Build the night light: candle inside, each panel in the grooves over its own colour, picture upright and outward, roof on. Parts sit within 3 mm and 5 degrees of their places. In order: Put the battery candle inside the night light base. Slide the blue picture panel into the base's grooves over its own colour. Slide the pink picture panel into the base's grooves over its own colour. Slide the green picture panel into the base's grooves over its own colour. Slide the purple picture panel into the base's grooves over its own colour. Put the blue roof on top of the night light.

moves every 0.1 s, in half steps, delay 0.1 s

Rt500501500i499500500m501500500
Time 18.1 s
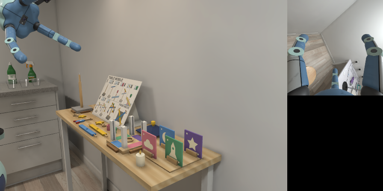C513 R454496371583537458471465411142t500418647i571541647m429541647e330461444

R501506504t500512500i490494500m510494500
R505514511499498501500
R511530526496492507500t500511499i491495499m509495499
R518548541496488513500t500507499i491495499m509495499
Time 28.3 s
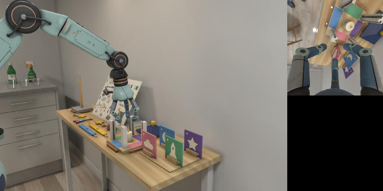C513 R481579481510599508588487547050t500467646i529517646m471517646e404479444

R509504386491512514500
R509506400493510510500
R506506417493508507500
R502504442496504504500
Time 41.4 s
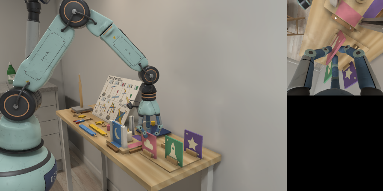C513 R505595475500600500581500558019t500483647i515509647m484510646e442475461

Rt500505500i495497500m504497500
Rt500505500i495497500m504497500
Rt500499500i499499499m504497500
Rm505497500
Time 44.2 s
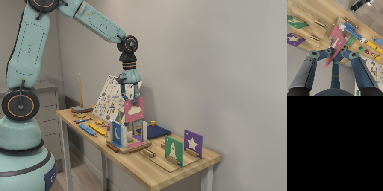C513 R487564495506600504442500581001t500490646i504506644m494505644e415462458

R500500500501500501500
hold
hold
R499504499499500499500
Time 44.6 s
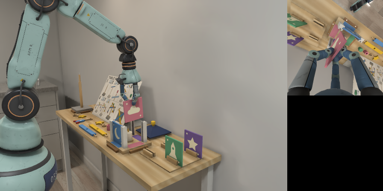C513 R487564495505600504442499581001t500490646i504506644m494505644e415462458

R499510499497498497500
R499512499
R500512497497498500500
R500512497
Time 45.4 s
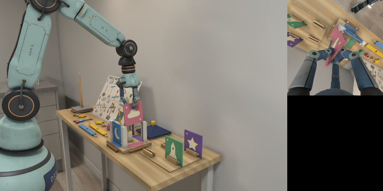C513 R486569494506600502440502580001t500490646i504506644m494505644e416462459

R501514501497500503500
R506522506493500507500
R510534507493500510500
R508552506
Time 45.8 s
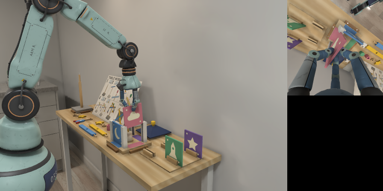C513 R486572495504600500440502580001t500490646i504506644m494505644e419463460

R501566501
R500568500
R500564500
R500554500
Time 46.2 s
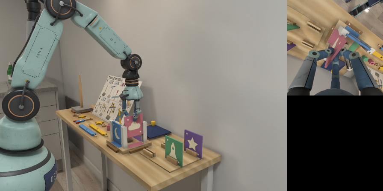C513 R487585495501600498440502580001t500490646i504506644m494505644e428467465

R500536500
R500520500
R500508500
R499504499
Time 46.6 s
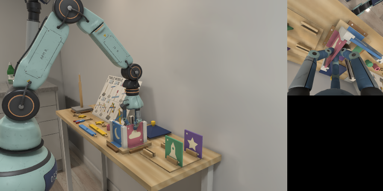C513 R488594496501600498440502580001t500490646i504506644m494505644e433470467

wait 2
R499502501t500514492i485489489m515490489
R499500501t500500499i499500500m501500500
Rt500498500i502501500m498501500
Rt500496500i503502500m497502500
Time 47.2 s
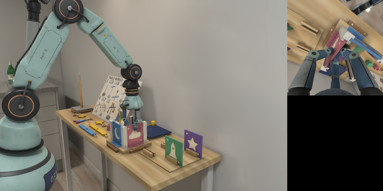C513 R488594496501600498440502580004t500488646i505506645m493506645e432470467

Rt500490500i510505500m491504500
R500498500t500486500i513506501m489505501
R500490500t500490500i513505501m489505501
R501476499t500496500i509502501m493503501
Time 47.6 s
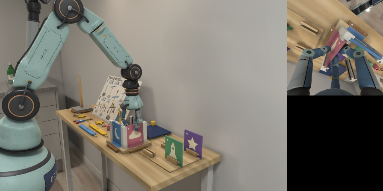C513 R487593496501600498440502580025t500476646i515511645m484510646e432470467

R504456496500508500500i505501501
R510440490500518500500
R533442471500538500500
R555454453500558500500
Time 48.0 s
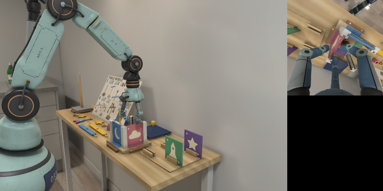C513 R489583494501600498449502586033t500474646i521513646m479512646e428468464

R566474445501566499500
R566490445501570499500m499500500
R562502449500570500500
R559508449500570500500
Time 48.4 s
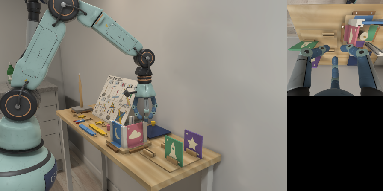C513 R504578481500600499503501600034t500474646i521513646m479512646e434470461

R560510447501570499500
R560512447501570499500
R562516446500570500500
R563518445500566500500
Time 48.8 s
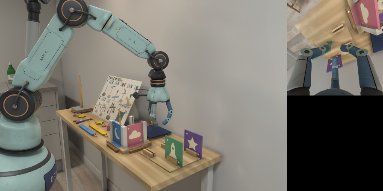C513 R516580471500600500548500588034t500474646i521513646m478512646e441474459

R562522449499558499500
R553526454499548499500
R534526469501530499500
R519522485501516499500
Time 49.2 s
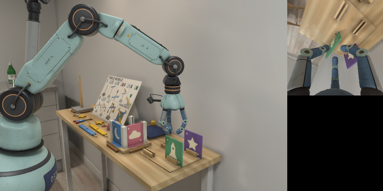C513 R528585460499600500579501562034t500474646i521513646m478512646e451482456

R506510494
hold
R500500500
hold
R500502500t500505500i496498500m504498500
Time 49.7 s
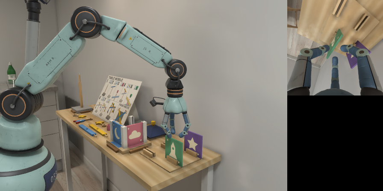C513 R530587459500600500581500558034t500474646i521513646m478512646e453484455

R499506499
R499516499i496497500
R499528499t500505500i496497500m504498500
R499536499i496497500m504498500
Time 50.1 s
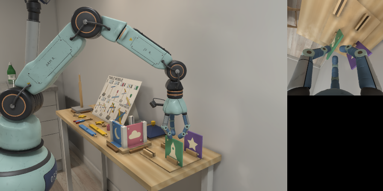C513 R529589459500600500581500558026t500479646i518511646m482511646e454485455

R499532499t500505500i496498500m504498500
R500522500t500505500i496498500m504498500
R500510500t500505500i496498500m504498500
Rt500505500i496497500m504498500
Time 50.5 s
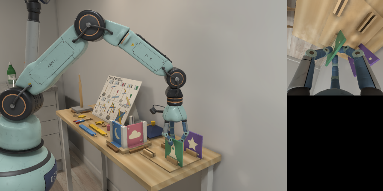C513 R529596459500600500581500558014t500486646i513508647m486508646e456487455

Rt500505500i496497500m504497500
Rt500499500i500499500m504497500
Rm505497500
Rm505496499
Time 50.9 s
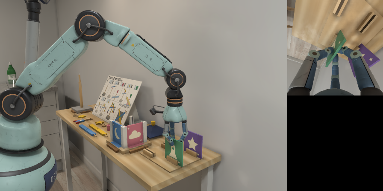C513 R529596458500600500581500558010t500487647i511507647m490507647e456487455

Rm505496499
Rt500506497i493496496m507495496
Rt500517491i480489487m519488486
Rt500526484i470483476m528483474
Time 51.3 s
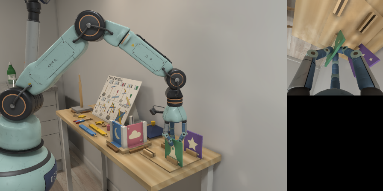C513 R529596458500600500581500558007t500486647i511506646m494505647e456487455

R500498500t500528482i470483474m529481471
R500488500
R500474500t500526483i472483475m529482472
R499452501500506500500
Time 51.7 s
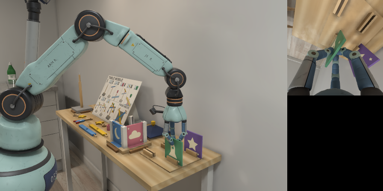C513 R529594458500600500581500558000t500488646i506504644m496504645e455486455

R494434506500514500500
R480418522500528500500
R463414539501540499500
R444426557501550499500
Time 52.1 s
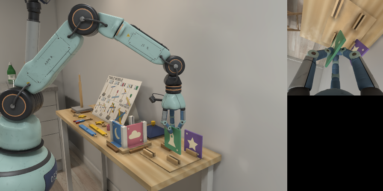C513 R526579462501600500589499545000t500488646i506504644m496504645e446478456

R429440568501558499500
R425458575503564500500
R422472578504566499500
R418482582504568499500
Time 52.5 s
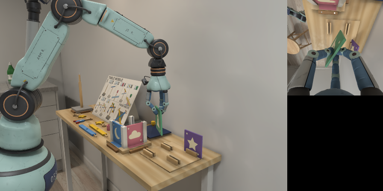C513 R513568475502600501600497509000t500488646i506504644m496504645e434470459

R418486582506568500500
R418490582506568500500
R418494582504566501500
R416494583507562502500
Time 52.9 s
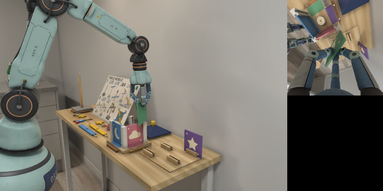C513 R496565492505600502591496459000t500488646i506504644m496504645e421464460

R418494582507556502500
R427496574504546501500
R438500563504534501500
R457502544504522501500
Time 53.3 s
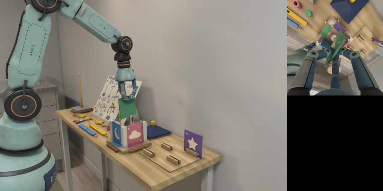C513 R478564509506600503567498426000t500488646i506504644m496504645e414462460

R474504525501512501500
R488502511
hold
R500500500501500501500
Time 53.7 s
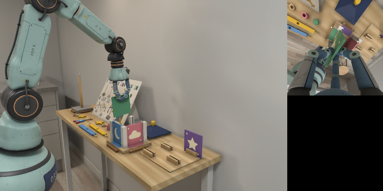C513 R472564516506600503558499419000t500488646i506504644m496504645e413462461

hold
hold
R501504499
R501508499503502500500
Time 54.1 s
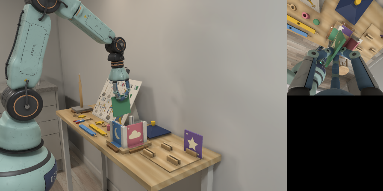C513 R472564516505600504558500419000t500488646i506504644m496504645e413462461

R499512499503504500500
R499512499
R499512499
R500512500501500501500
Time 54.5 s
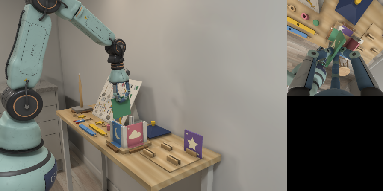C513 R472567516505600505557501418000t500488646i506504644m496504645e413462461

R499510499
R497508497
R499510499499500501500
R501514501497500503500
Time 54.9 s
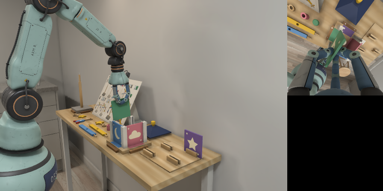C513 R471569516505600506557502418000t500488646i506504644m496504645e414462461

R507524504494500506500
R508534506493500510500
R507550504
R503566503
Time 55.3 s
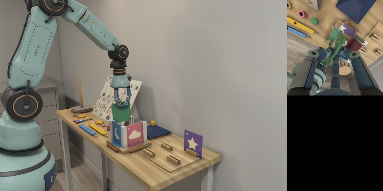C513 R472574516500600502557501418000t500488646i506504644m496504645e419464466

R500570500
R500566500
R500552500
R500534500
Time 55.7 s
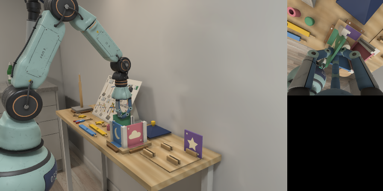C513 R473589517499600501557502418000t500488646i506504644m496504645e426468472

R500520500
R500510500
hold
hold
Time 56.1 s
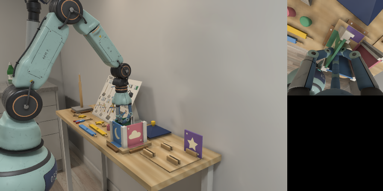C513 R473594517500600502557502418001t500488646i506504644m496504645e429470474

Rt500514493i485491489m516490488
R500500500t500499500i499500500m501500500
Rt500498500i502501500m498501500
Rt500496500i503502500m497502500
Rt500490500i509505500m488506500
R499498501t500486500i512506501m486507500
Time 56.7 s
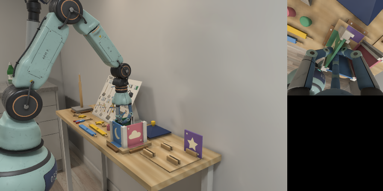C513 R473594517499600502557502418011t500483646i510507645m492507646e429470473

R499488501t500491500i511505502m487506501
R500472500500502500500t500497500m492503501
R504448496500506500500t500501500i504502501
R513432493500514500500
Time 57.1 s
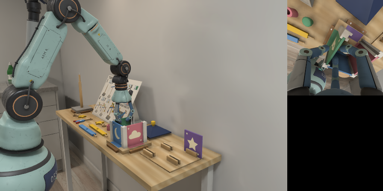C513 R473589517499600502556502417033t500474646i520512646m479512646e427469472

R541436477499528501500
R573452460499542501500
R596480449499552501500
R604504444497558500500
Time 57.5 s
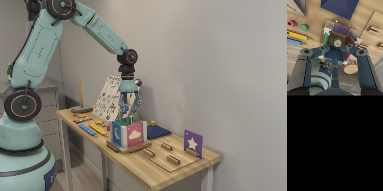C513 R484577510499600502534502406034t500475646i522512647m479512647e425467468

R606514442497562500500
R604516444499564499500
R601516444499566499500
R601516444499568499500
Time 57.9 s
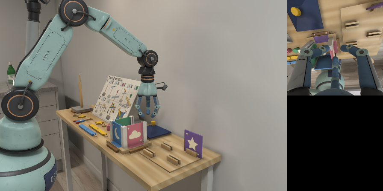C513 R507580498499600501488501401034t500475646i522513647m479512647e437473468

R603518445499566499500
R603518445499562499500
R603516442497558497500
R603516442497556497500
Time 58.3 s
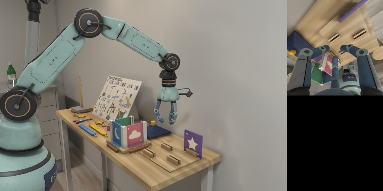C513 R529583486499600501442500418034t500475646i522513647m479512647e451483466

R591516451499544499500
R579516458499532499500
R556516471499520499500
R531514484499512499500
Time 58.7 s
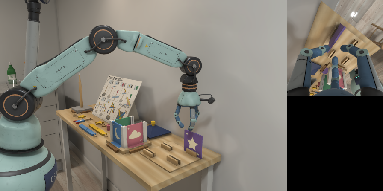C513 R549587475499600500420499440034t500475646i522513647m479512647e466501462

R513508493
hold
hold
hold
R500506500t500504500i496498500m504497500
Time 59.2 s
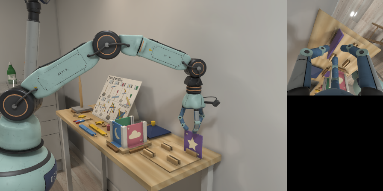C513 R550588474500600500419499442034t500475646i522513647m479512647e468502462

R500516500
R500528500t500504500i496498500m505497500
R500534500501498499500t500504500i496497500m505497500
R500530500t500504500i496497500m505498500
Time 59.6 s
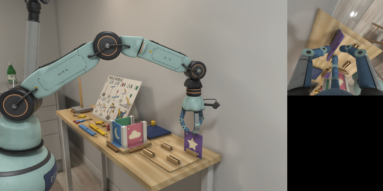C513 R550592474500600500419500442025t500479646i518511647m483510647e469504462

R500520500t500504500i496497500m505497500
R500510500t500504500i495498500m505497500
Rt500504500i495498500m505497500
Rt500504501i495498500m505497500
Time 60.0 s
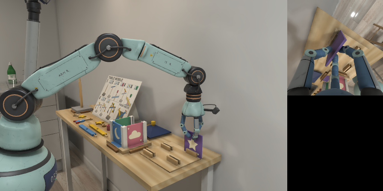C513 R550596474500600500419500441015t500483646i514508647m488507647e469505462

Rt500504501i495497500m505497500
Rt500499500i495497500m501499499
Rt500499499i495497500
Rt500502499i496497499m502498499
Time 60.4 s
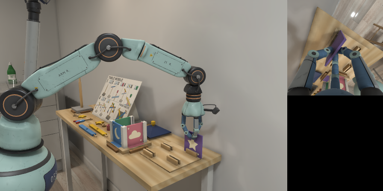C513 R550596474500600500419500441007t500486648i509506647m492505648e469505462

Rt500514494i487492491m515491491
Rt500524487i476486479m527485480
Rt500530481i469481469m533481470
R500498500
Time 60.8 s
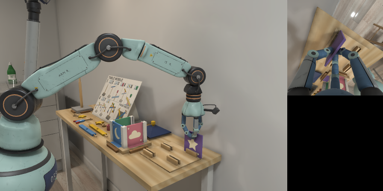C513 R550596474500600500419500441001t500487647i505504646m494504646e469505462

R500486500i470482471
R499472501500498500500
R487458510499484499500
R473448521499464499500
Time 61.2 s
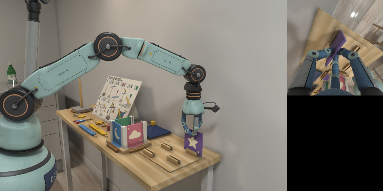C513 R550593474500600500419500441000t500488646i505504646m495504646e468504462

R457448530497444500500
R447458537499430501500
R447468540499424501500
R450472537499422501500
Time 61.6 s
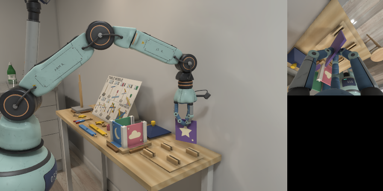C513 R542582480501600499448500414000t500488646i505504646m495504646e460493464

R451474536497420500500
R454478533496422501500
R456478532497422503500
R457480530497420503500
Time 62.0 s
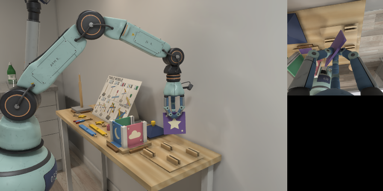C513 R531577488502600498504497400000t500488646i505504646m495504646e452484467

R457480530497420503500
R457480530497422503500
R457480530497422503500
R457482530497420503500
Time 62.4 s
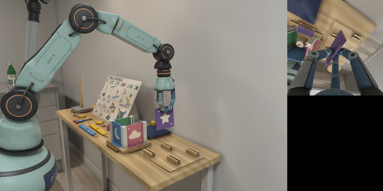C513 R522573494503600497560496420000t500488646i505504646m495504646e445478468

R456482532497422503500
R457482533497424503500
R454482533497422503500
R453482535496422504500
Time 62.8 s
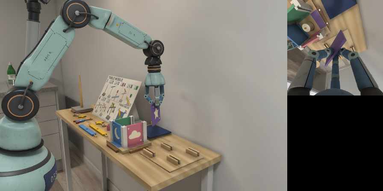C513 R512569501504600496594495468000t500488646i505504646m495504646e438474469

R448480536496420504500
R446482539496424504500
R444484540496432504500
R446490539497440503500
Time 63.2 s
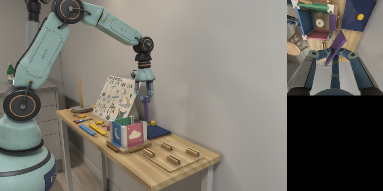C513 R500564510504600495595498532000t500488646i505504646m495504646e429469470

R458500529499456504500
R474506519499472504500
R488506511499488501500
R496504504500496500500
